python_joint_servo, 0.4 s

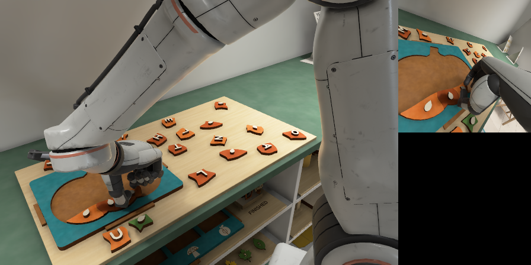R joints -13 8 125 -72 69 104, 527 -53 831, 3 -9 -100, 25 -96 10, 4, tips 24 48 155, 25 86 157, 9 62 105, -14 57 94, -30 55 84. Torso joints 397. Base. Camera 110 336 1313, 43 -75 -50, -87 -49 -3
arm.servo_j([-0.227, 0.143, 2.186, -1.248, 1.196, 1.808])
arm.gripper.move(0.004)
arm.move_thumb(0.024, 0.048, 0.155)
arm.move_index(0.025, 0.086, 0.157)
arm.move_middle(0.009, 0.062, 0.105)
arm.move_ring(-0.014, 0.057, 0.094)
arm.move_little(-0.030, 0.055, 0.084)
torso.move(0.397)
base.move(0.000, 0.000, 0.000)

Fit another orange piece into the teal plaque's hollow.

arm.servo_j([-0.181, 0.090, 2.168, -1.232, 1.233, 1.730])
arm.gripper.move(0.011)
arm.move_thumb(0.024, 0.043, 0.155)
arm.move_index(0.024, 0.089, 0.156)
arm.move_middle(0.008, 0.062, 0.106)
arm.move_little(-0.030, 0.056, 0.084)
